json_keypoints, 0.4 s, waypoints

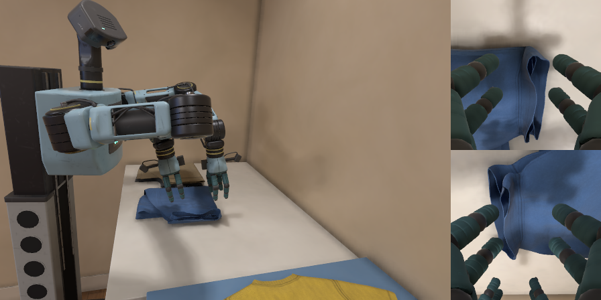R 308 -18 101, 24 2 -97, -11 99 -1, 47, tips 18 -32 131, 19 32 131, -19 31 131, -19 -31 131. L 455 -22 105, 14 1 -99, 11 -99 1, 48, tips 19 32 131, 19 -32 131, -19 -32 131, -19 32 131. Base. Camera 304 -890 492, 18 95 -26, 98 -17 7
{"right": {"points": [278.5, -20.7, 217.0, 311.2, -51.8, 100.8, 304.1, 15.1, 100.4], "thumb": [18.2, -31.8, 131.5], "index": [18.6, 31.6, 131.2], "middle": [-18.6, 31.4, 131.0], "ring": [-18.6, -31.5, 131.2]}, "left": {"points": [437.8, -23.7, 223.9, 458.6, -56.0, 105.4, 451.2, 11.1, 105.0], "thumb": [18.6, 31.8, 131.4], "index": [18.6, -31.9, 131.1], "middle": [-18.6, -31.6, 131.0], "ring": [-18.6, 31.5, 131.2]}, "base": [0.0, 0.0, 0.000]}

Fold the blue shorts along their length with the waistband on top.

{"right": {"points": [280.8, -17.4, 212.8, 311.0, -36.6, 96.2, 306.4, 6.9, 96.1], "thumb": [18.2, -19.9, 131.5], "index": [18.6, 19.6, 131.2], "middle": [-18.6, 19.4, 131.0], "ring": [-18.6, -19.5, 131.2]}, "left": {"points": [438.2, -17.3, 220.6, 455.4, -38.8, 101.7, 450.5, 5.1, 101.3], "thumb": [18.6, 19.8, 131.4], "index": [18.6, -20.0, 131.1], "middle": [-18.6, -19.6, 131.0], "ring": [-18.6, 19.5, 131.2]}, "base": [-0.2, 0.0, 0.000]}
